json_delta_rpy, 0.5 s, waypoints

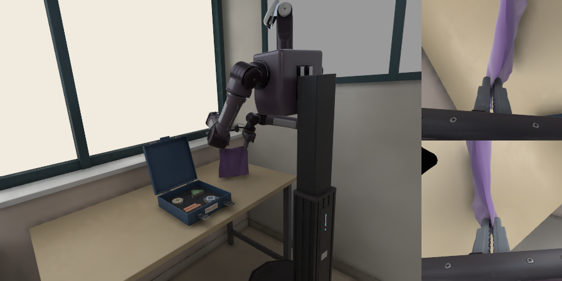R 430 -72 194, 33 5 -94, 87 -41 28, 4. L 492 59 194, 31 -14 -94, -86 38 -34, 4. Base. Camera -679 909 612, 82 -53 -23, -56 -83 -7

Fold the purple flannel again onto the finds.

{"right": {"position": {"x": 60.8, "y": -6.4, "z": 76.2}, "rotation": {"roll": -9.1, "pitch": -18.4, "yaw": 23.8}, "grip": 0.00}, "left": {"position": {"x": 2.0, "y": 14.8, "z": 77.9}, "rotation": {"roll": -16.2, "pitch": -11.3, "yaw": 24.5}, "grip": 0.00}, "base": {"forward": 0.1, "left": 0.1, "turn_left": 0.0}}
